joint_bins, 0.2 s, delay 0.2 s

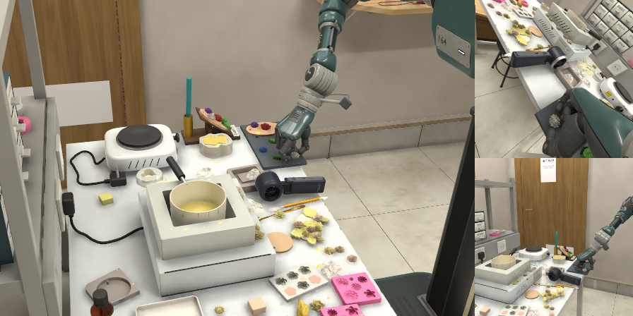R joints 43 69 -93 119 12 -33 59, 378 -183 6, 0 1 -100, 87 49 0, 21, tips 16 22 106, 17 72 107, 6 44 74, -10 40 66, -21 39 60. Torso joints 725. Base. Camera 896 1092 831, -23 -82 -52, -97 26 2

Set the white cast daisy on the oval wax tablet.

129 129 128 127 130 129 126 38 129 132 128 128 125 129 128 128 128 128 128 128 128 128 128 128 128 128 128
